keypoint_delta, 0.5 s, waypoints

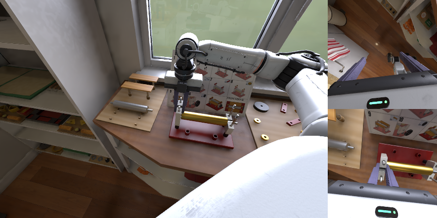R 69 389 389, 0 100 0, 98 0 -21, 21. L -439 300 0, 0 100 0, 80 0 61, 128. Head -30 45. Camera 1364, 0 71 71, 100 0 0

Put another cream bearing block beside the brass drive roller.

R500500500483500504517500497 L500500500 E501500
